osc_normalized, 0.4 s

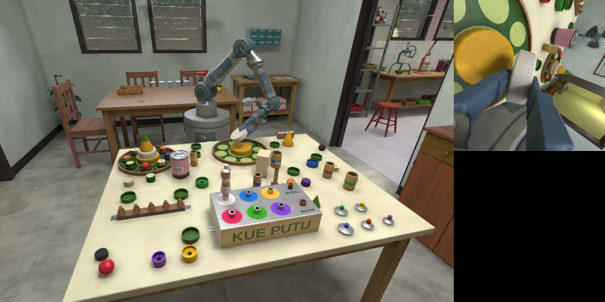R 340 250 156, 26 -77 -59, 18 -56 81, 33. Base. Camera 1707 194 694, -89 -2 -45, -3 100 1

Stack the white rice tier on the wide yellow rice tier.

[0.030, -0.042, -0.019, 0.019, -0.002, -0.031, 0.29, 0.000, 0.000, 0.000]
